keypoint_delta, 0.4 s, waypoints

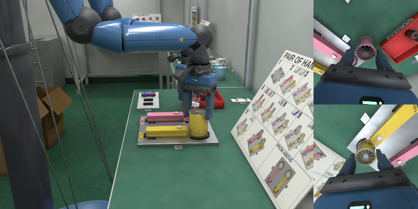R 119 315 862, 0 100 0, -82 0 57, 60. L 115 330 1096, 0 100 0, 82 0 58, 60. Base. Camera 1201, -1 31 95, 100 2 0

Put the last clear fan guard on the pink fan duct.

R500500500515501490486501510 L501471497491500495510500507 B500500500
